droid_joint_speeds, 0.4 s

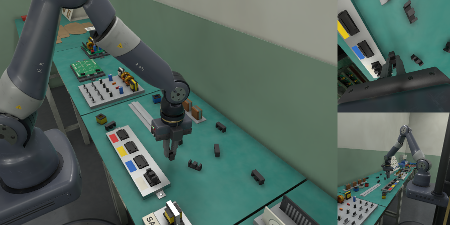R joints 16 41 98 -2 47 -98, 436 -115 60, -10 1 -99, 99 -12 -10, 14. Torso joints 508. Base. Camera 170 -627 618, 38 72 -58, 87 -49 -5

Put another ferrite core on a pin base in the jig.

[-0.34, -0.14, 0.37, 0.01, -0.16, 0.08, 1.00, 0.000, 0.000, 0.000, 0.000]
